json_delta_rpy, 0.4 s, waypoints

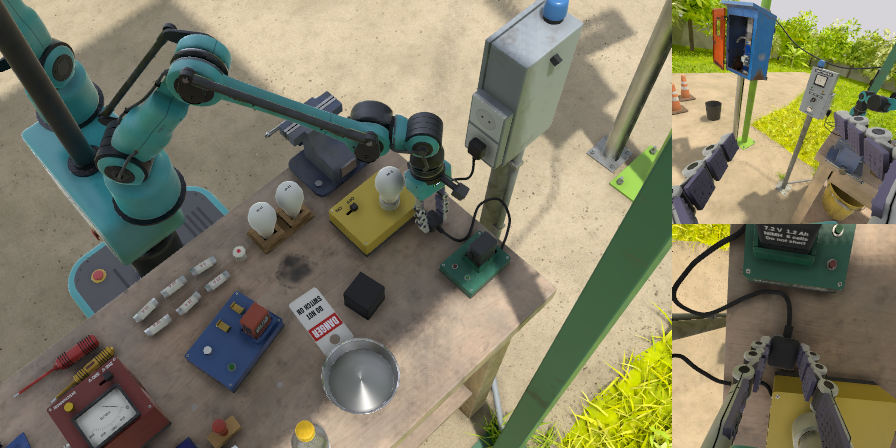R 432 -692 46, -1 -17 -99, -100 9 -1, 34. L 517 104 350, 55 -83 -12, -72 -54 43, 116. Camera -165 -1183 1389, 28 40 -87, 75 -66 -6

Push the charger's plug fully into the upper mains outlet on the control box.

{"right": {"position": {"x": 9.4, "y": 5.5, "z": 75.5}, "rotation": {"roll": 10.4, "pitch": -13.9, "yaw": -15.2}, "grip": 0.17}, "left": {"position": {"x": 0.2, "y": -0.2, "z": -0.1}}}
